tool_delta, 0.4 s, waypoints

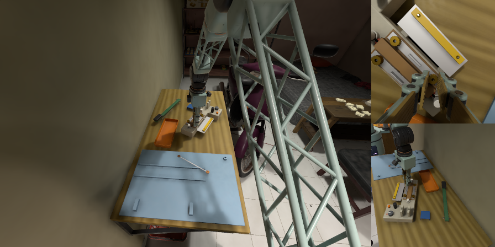R 69 667 748, 0 100 0, 14 0 -99, 19. Camera 760, 0 68 74, 100 0 0

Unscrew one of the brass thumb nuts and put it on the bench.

R500500500500500423481
